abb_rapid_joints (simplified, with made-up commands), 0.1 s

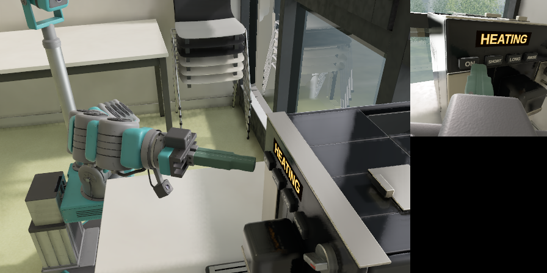R joints 27 14 28 0 36 23 -63, 427 -691 1024, 90 -43 0, -43 -90 0, 0. Torso joints 211. Camera 303 -1155 1374, 10 84 -53, 99 -14 -4
MoveAbsJ [26.9,13.5,27.6,0.1,35.8,23.0,-62.7], v10, fine, tool0;
g_MoveTo 0.0;
Set_torso [211.0];

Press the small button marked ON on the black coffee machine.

MoveAbsJ [26.8,13.0,29.0,-0.4,34.6,24.3,-63.3], v200, fine, tool0;
g_MoveTo 40.0;
